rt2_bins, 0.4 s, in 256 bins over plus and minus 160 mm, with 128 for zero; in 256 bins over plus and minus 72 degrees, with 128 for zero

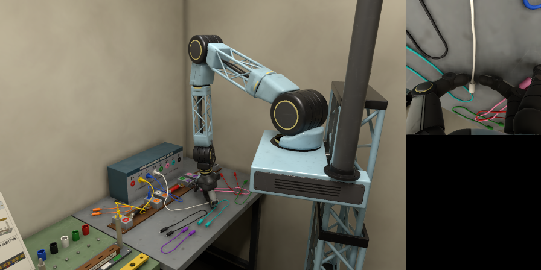R 428 -314 5, -8 -14 -99, 60 -80 6, 20, tips 0 -23 158, 30 125 157, 0 20 160, -30 124 157. Base. Camera 78 1042 832, 26 -91 -32, -96 -28 1

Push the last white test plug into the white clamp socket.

0 128 128 128 128 128 128 238 128 131 128 128 128 128 128 124 128 128 128 128 128 128 128
